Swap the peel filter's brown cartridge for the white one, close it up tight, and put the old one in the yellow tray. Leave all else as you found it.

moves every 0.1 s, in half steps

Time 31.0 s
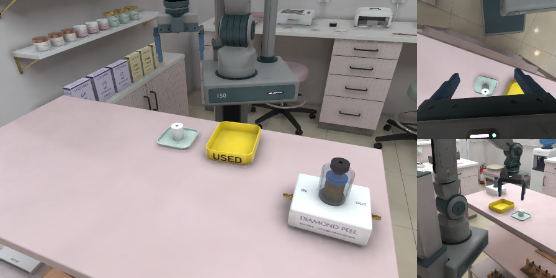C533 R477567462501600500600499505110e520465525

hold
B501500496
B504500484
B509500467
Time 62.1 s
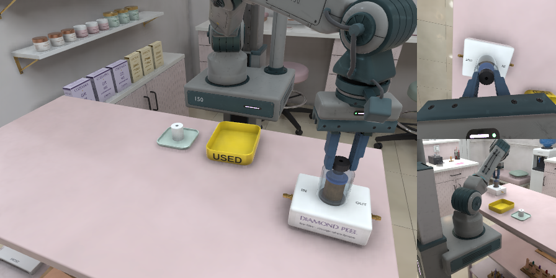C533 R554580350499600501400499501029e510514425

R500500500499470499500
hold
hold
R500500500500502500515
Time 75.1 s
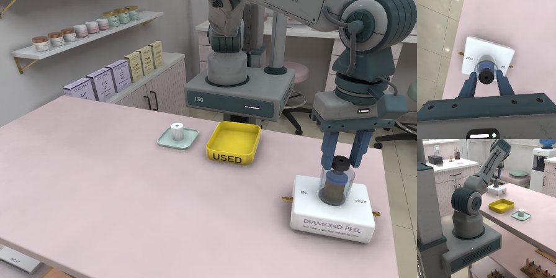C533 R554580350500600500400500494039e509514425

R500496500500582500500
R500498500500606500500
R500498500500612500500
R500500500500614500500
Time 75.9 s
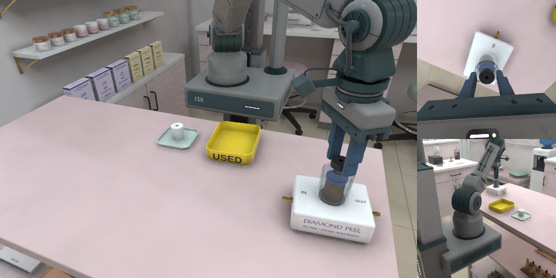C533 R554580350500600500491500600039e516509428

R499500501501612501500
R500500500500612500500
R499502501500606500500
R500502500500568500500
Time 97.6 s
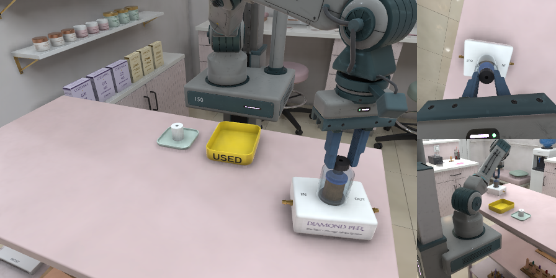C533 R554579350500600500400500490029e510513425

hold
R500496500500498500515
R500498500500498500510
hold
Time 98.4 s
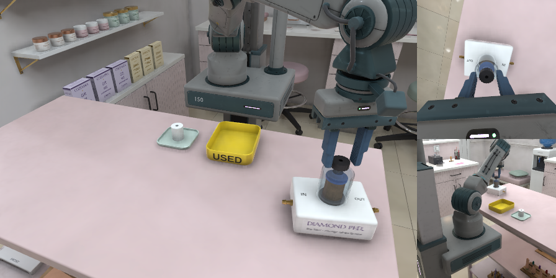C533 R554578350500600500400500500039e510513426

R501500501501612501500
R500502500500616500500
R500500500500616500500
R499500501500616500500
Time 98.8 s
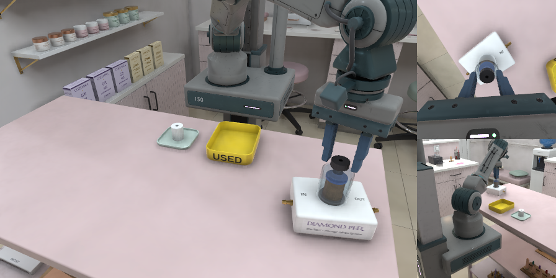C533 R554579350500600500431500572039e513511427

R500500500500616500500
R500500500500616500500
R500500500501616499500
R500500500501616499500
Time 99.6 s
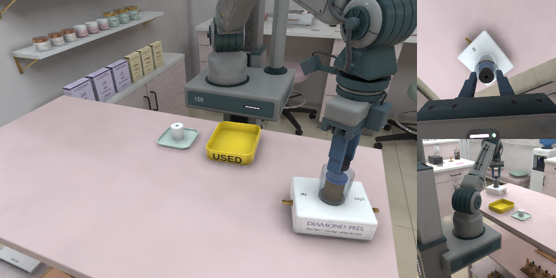C533 R554579350500600500578500563039e522507430

R500500500500616500500
R500500500500616500500
R499500501500616500500
R500500500500616500500
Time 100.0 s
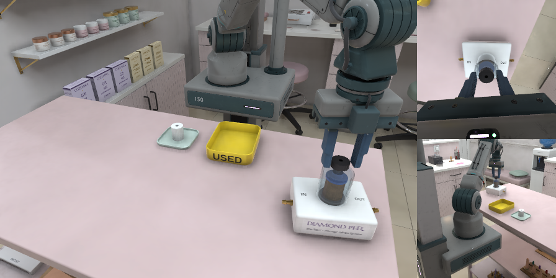C533 R554579350500600500599500485039e526506431

R500500500500616500500
R500500500500616500500
R500500500500616500500
R500500500500616500500
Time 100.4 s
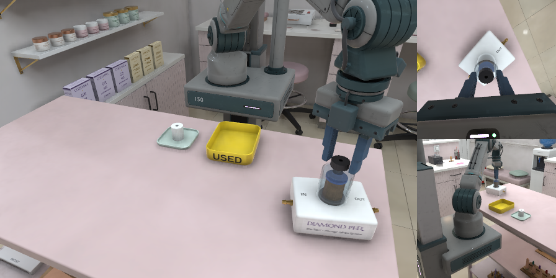C533 R554579350500600500556500417039e531505432

R500502500500616500500
R500502500500616500500e514502504
R500500500500616500500
R499500501500616500500
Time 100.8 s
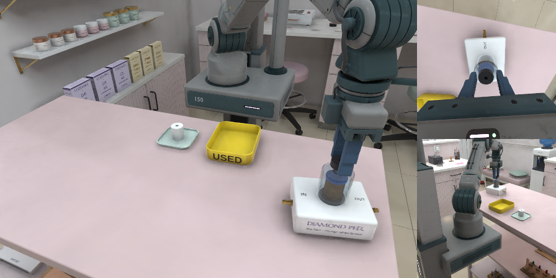C533 R554579350500600500477500403039e534506433

R500500500500616500500
R500500500499608501500
R500500500499570501500
R500500500500528500500
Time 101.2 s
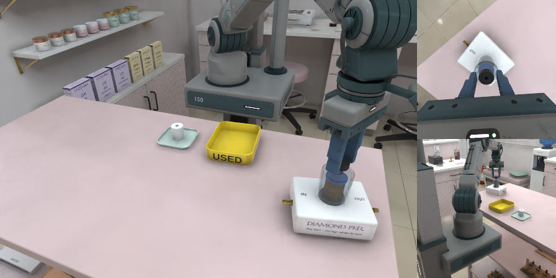C533 R554579350500600500420500440039e538506434

hold
hold
R501500501500500500461
hold
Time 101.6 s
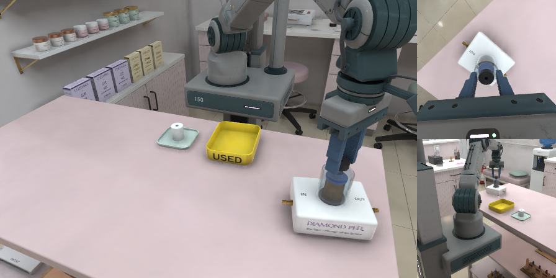C533 R554579350500600500418500442029e538506434

hold
hold
R500500500500492500500
R500500500500454500500
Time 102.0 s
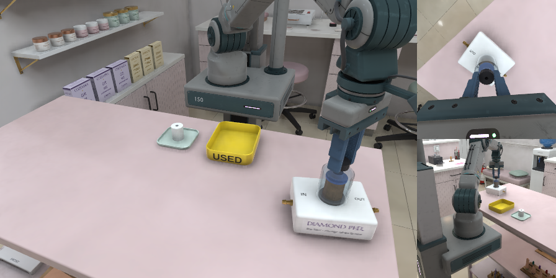C533 R554579350500600500421500439028e538506434

R500500500500412500500
R499500501500388500500
R499500501500384500500
R499500501500384500500
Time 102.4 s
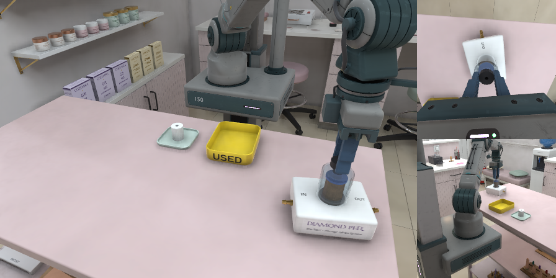C533 R554579350500600500487500401028e535506433

R500500500501384499500
R500500500501384499500
R499498501500384500500
R499498501500384500500
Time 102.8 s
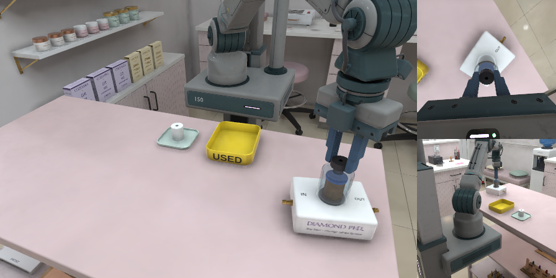C533 R554579350500600500564500423028e530505432

R499500499500384500500
R499500499500384500500
R499500499500384500500
R499500499500384500500
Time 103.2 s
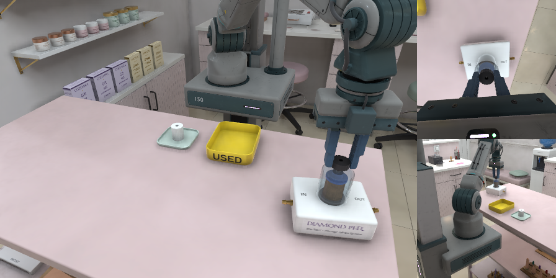C533 R554579350500600500600500495028e526506431

R500500500499384499500
R499500499499384499500
R500500500500384500500
R501500499500384500500
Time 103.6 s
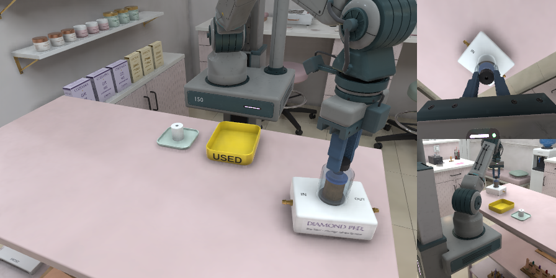C533 R554579350500600500571500570028e521507430

R501500499500384500500
R501498499499384499500
R501498499499384499500
R501498499499384499500e474512491
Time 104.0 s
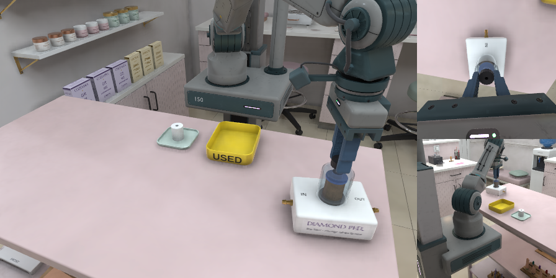C533 R554579350500600500497500600028e517508428

R501498499500384500500
R501498499500384500500
R501498501499384499500
R500498500499384499500
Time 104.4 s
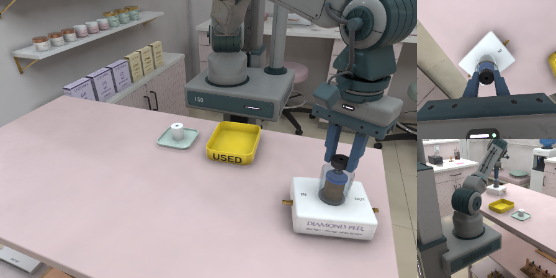C533 R554579350500600500424500566028e513511427

R500496500499384499500
R501498499500384500500
R500498500500392500500
R500498500500430500500
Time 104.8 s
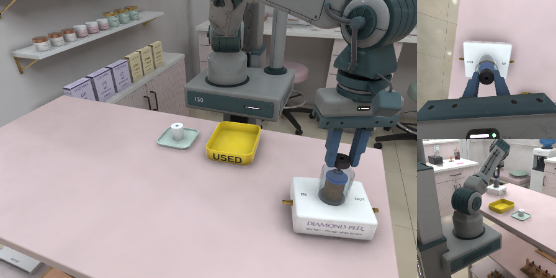C533 R555578350500600500400500494028e510513425

R500498500500472500500
hold
hold
R500500500500500500514
R500500500499500499511
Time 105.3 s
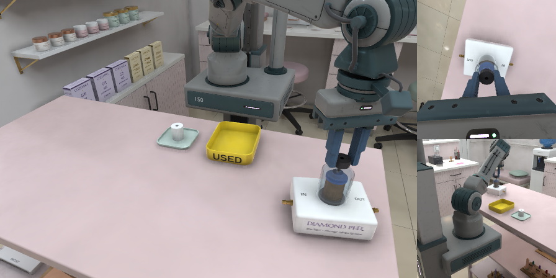C533 R555578350500600500401500488037e510514425

hold
R499500501
R500500503500508500500
R501500501501546501500
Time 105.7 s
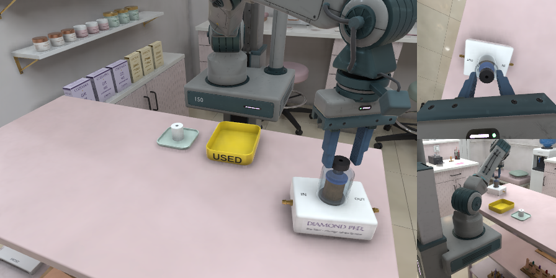C533 R554578350500600500400500490039e510513425

R500500500501588501500
R500500500500610500500
R499498501500616500500e508488506
R499500501500616500500
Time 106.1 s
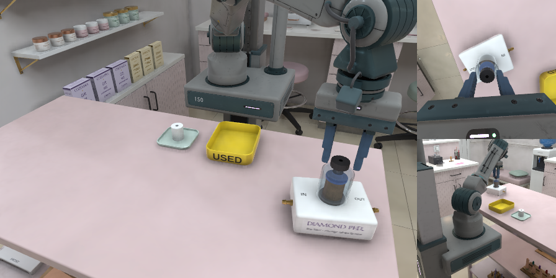C533 R554578350500600500418500557039e512511426

R500502500500616500500
R500500500500616500500
R499498501500616500500
R499500501501616499500
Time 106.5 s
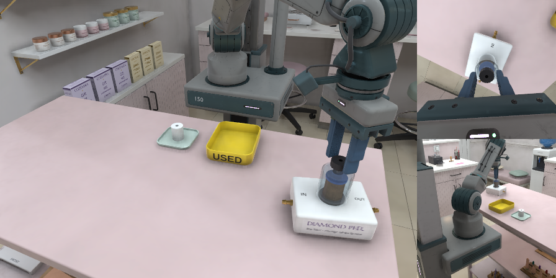C533 R554578350500600500486500599039e516509428

R500500500501616499500
R500500500501616501500
R500500500501616501500
R501500501500616500500
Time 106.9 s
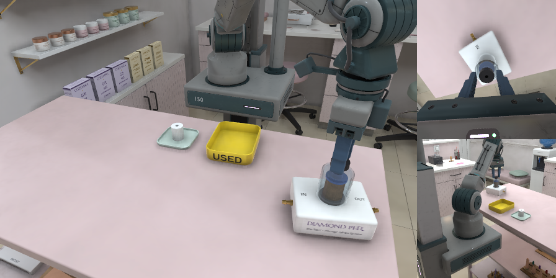C533 R554579350500600500563500578039e520507429

R499500501500616500500
R500500500500616500500
R500502500500616500500
R500500500500616500500
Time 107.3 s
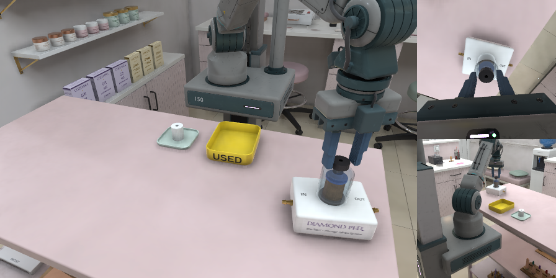C533 R554579350500600500600500506039e525506431

R500500500500616500500
R500500500500616500500
R500502500500616500500
R499500501500616500500
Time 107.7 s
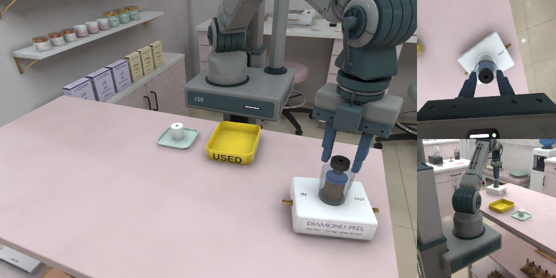C533 R554579350500600500572500431039e529505432

R500500500500616500500
R500500500500616500500
R500500500500616500500
R497500500500616500500
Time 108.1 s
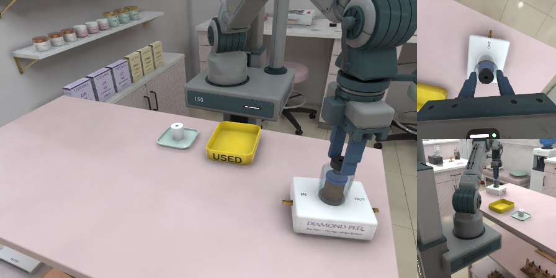C533 R554579350500600500498500400039e534506433

R500500500500616500500
R500502500499616501500e515502505
R500502500499608501500
R500500500500570500500
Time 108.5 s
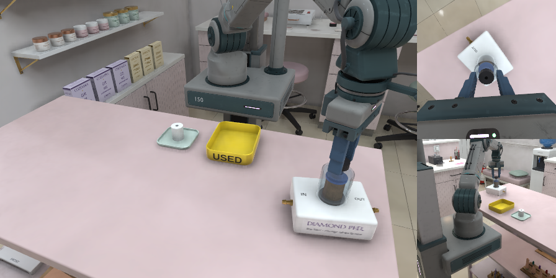C533 R554579350500600500426500432039e537506434

R500500500500528500500
hold
hold
R501498501500500500461
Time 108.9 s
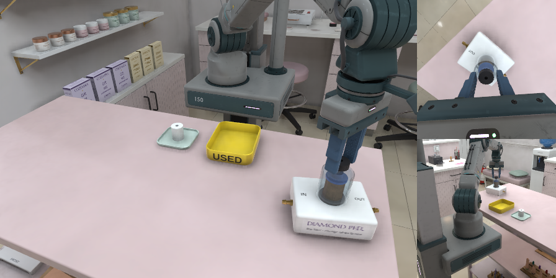C533 R554579350500600500418500442039e538506434

hold
hold
hold
R499500501500492500500
R499500501500454500500
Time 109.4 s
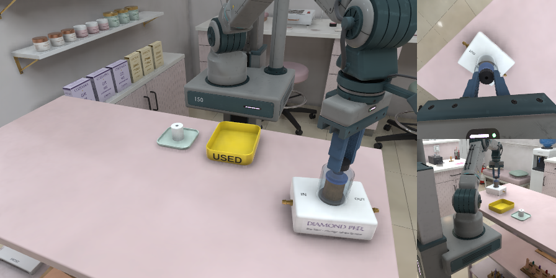C533 R554579350500600500419500441028e538506434

R500500500500410500500
R500500500501384499500
R500500500501380499500
R499498501500382500500
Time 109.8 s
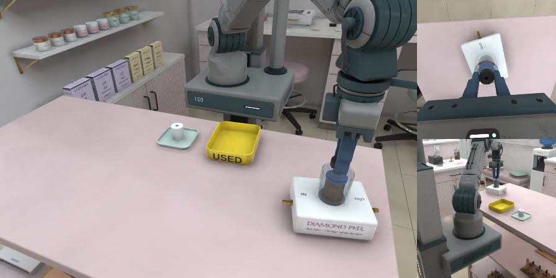C533 R554579350500600500476500403029e534506433

R497498500500382500500
R499498499500380500500
R500498500500382500500
R500498500500382500500
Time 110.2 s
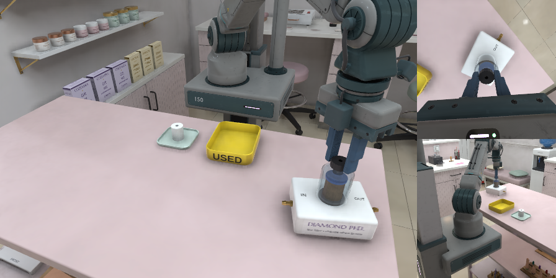C533 R554579350500600500554500416030e530505432

R500498500500380500500
R500500500500382500500
R500500500500382500500
R500500500500380500500
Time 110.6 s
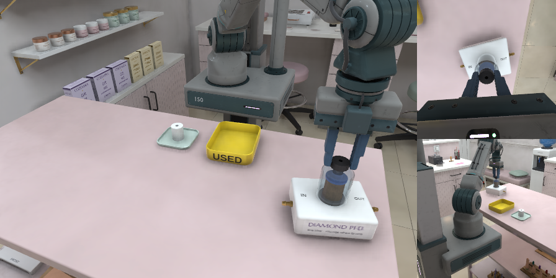C533 R554579350500600500599500483030e526506431

R500500500500380500500
R500500500500382500500
R501500501500382500500
R500500500500382500500
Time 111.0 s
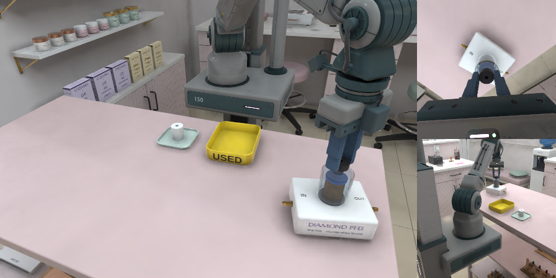C533 R554579350500600500579500561029e521507430

R500500500500382500500
R500498500500380500500
R501498501500380500500
R501498501500382500500
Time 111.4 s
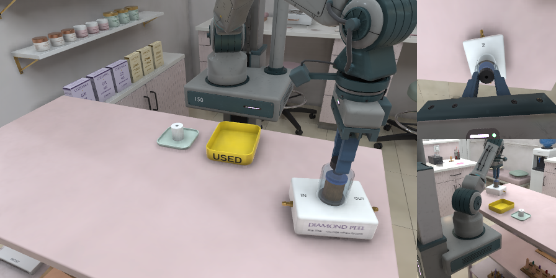C533 R554579350500600500509500600030e517508428

R500496500500382500500
R500496500500382500500e475514490
R500496500500382500500
R500496500499380499500
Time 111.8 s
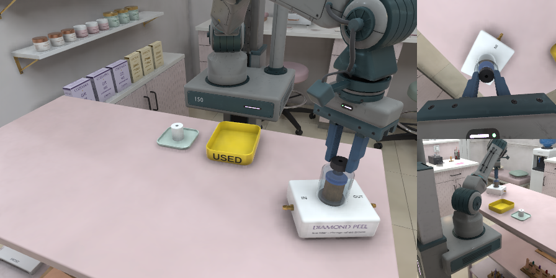C533 R554579350499600500433499574030e513511426

R500494500499380499500
R500494500499382499500
R501494499499390499500
R503494500500426500500
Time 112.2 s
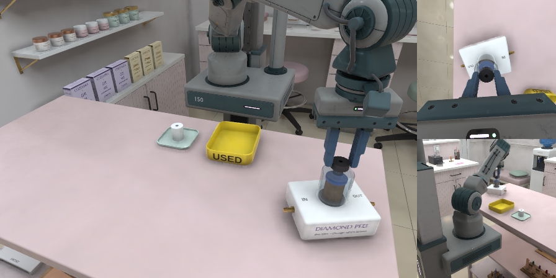C533 R554578350500600500400500503030e510513425

R503496500500468500500
hold
hold
R501500501499502499515
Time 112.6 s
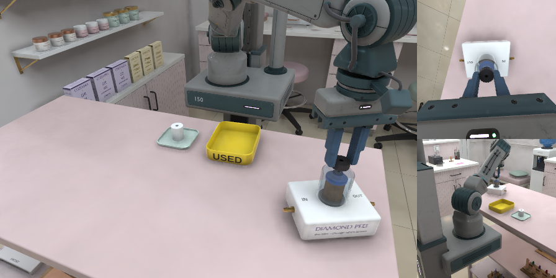C533 R554578350500600500401500488028e510514425

R501500501500502500511
hold
R500502500
R497502500500508500500
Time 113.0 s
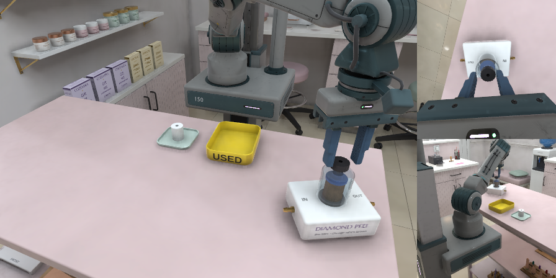C533 R555578350499600500401499489039e510514425

R499500501500546500500
R500500500500588500500
R500500500500610500500
R500500500500616500500
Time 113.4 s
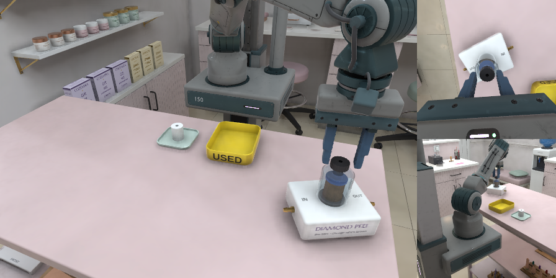C533 R555578350500600500408500538039e512512426

R499500501500616500500
R500500500500616500500
R500500500500616500500e512492505
R499500501500616500500
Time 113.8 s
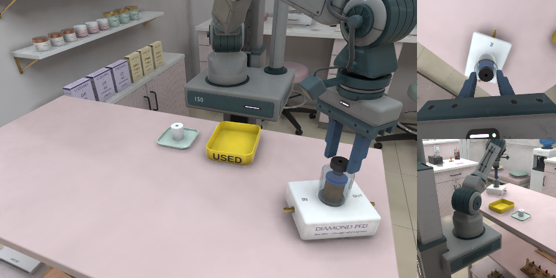C533 R554578350500600500466500594039e515509428

R499500501501616499500
R500500500500616500500
R500500500500616500500
R501500501500616500500
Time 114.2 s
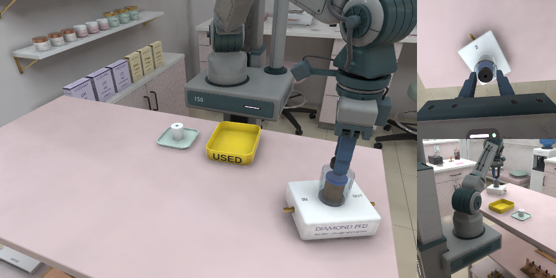C533 R554578350500600500546500589039e519507429

R499500501501616499500
R500500500500616500500
R500500500500616500500
R500500500500616500500
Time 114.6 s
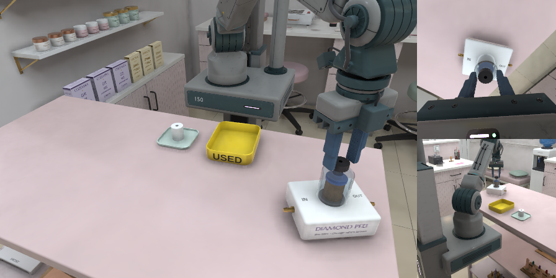C533 R554578350500600500596500526039e523506431

R500500500501616499500
R500500500501616499500
R500500500500616500500
R500500500501616501500
